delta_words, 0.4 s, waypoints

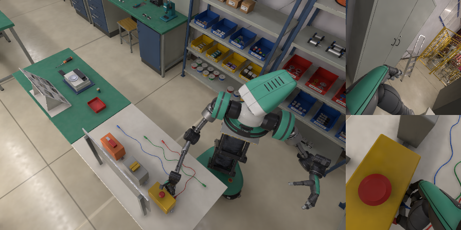R 62 1517 426, 28 82 -51, -53 57 63, 3, tips 19 34 106, 19 59 108, 6 45 63, -10 43 55, -22 42 51. L 674 1075 301, -87 41 -27, -33 -9 94, 96, tips 15 12 123, 21 -106 124, 4 -106 125, -13 -107 122, -28 -104 102. Base. Camera 1566, 4 81 58, 100 -5 0

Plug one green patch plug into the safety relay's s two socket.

R right 38 up 41 away 41 tipnear 1 ccw 6 tipleft 6 open 12t499492501i498508499m500499506r500499505l501498505 L right 0 B500500500
